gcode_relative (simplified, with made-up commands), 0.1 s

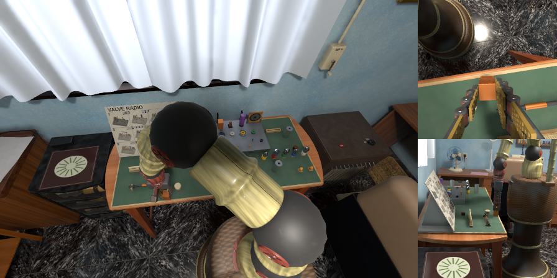R 385 312 76, 0 0 -100, 23 97 0, 31. Base. Camera 46 179 959, 56 -13 -82, -23 -97 0

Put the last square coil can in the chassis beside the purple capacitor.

G91 G1 X1.7 Y-1.5 Z9.4 A0.0 B0.0 C0.0 S22.4
